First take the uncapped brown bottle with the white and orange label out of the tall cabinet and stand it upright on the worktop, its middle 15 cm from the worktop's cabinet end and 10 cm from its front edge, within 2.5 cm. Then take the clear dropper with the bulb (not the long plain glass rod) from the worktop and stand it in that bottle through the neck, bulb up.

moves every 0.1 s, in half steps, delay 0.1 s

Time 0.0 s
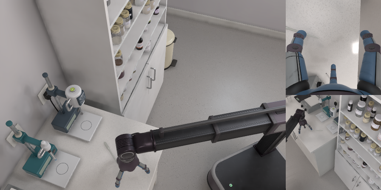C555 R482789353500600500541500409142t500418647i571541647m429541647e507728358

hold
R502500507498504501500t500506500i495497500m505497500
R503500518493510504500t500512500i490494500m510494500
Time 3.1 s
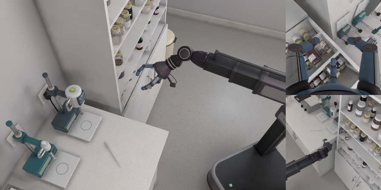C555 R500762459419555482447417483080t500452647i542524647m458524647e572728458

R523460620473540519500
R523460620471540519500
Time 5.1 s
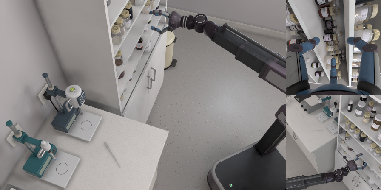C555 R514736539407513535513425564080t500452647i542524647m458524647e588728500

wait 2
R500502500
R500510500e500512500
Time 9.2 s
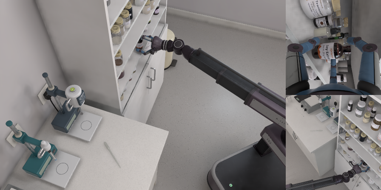C555 R493787549407514535513425565080t500452647i542524647m458524647e568778510

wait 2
R501496496
R504494495501500502500t500503500i498499500m502499500
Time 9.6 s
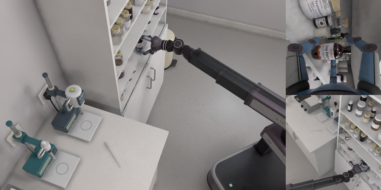C555 R493787549407514535513425565080t500452647i542524647m458524647e567778510

R504494495t500508500i493496500m507496500
Rt500512500i490494500m510494500
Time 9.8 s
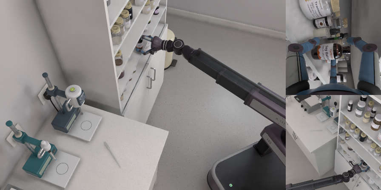C555 R493786548407513535513425565075t500455647i540523647m460523647e568778509

R501498498t500512500i489494500m511494500
Rt500502500i498499500m502499500
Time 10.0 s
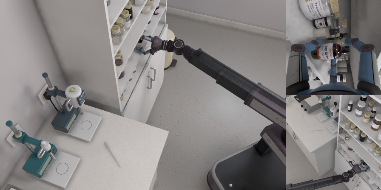C555 R493786548407513535514425565060t500463647i533519647m467519647e568778509

Rt500506498i493496498m507496498
Rt500511497i487493496m513493496
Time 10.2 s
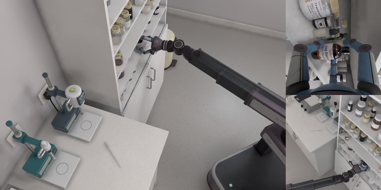C555 R493786548407513535514425565056t500464647i532518647m468518647e568778509

Rt500516496i482489494m518489494
R500498500i486492495
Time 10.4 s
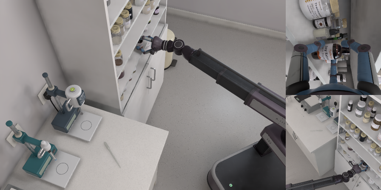C555 R493786548407513535514425565045t500469646i524513644m472519646e568778509

R500494500501500502500t500513496i491496497m517487493
R502488499503500505500m517485493
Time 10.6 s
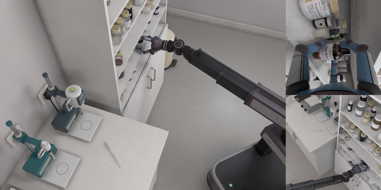C555 R493786548407513535514425564044t500469646i523512644m472519646e568778509

R502484499502500507500i491498498m516485493
R504484499502500507500i491499498m514486494
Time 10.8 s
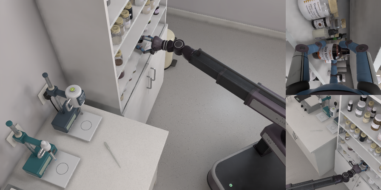C555 R493785548407511535515425564044t500469646i523512644m472518646e568778509

R502488499
R502494501501500502500
